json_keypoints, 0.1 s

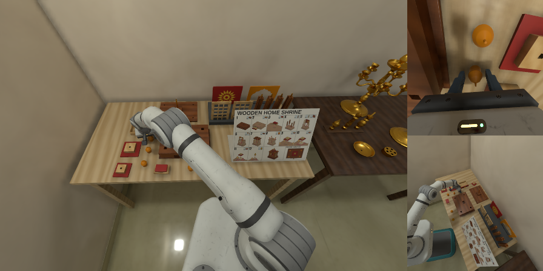R 459 630 22, 21 12 -97, -50 87 0, 48. Base. Camera -5 169 819, 57 15 -81, 26 -97 0
{"arm": {"points": [434.3, 614.9, 138.3, 476.2, 600.3, 21.7, 442.3, 659.3, 22.0]}, "base": [0.0, 0.0, 0.000]}

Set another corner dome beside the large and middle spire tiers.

{"arm": {"points": [434.6, 615.2, 138.7, 478.2, 596.9, 22.0, 440.4, 662.9, 22.4]}}
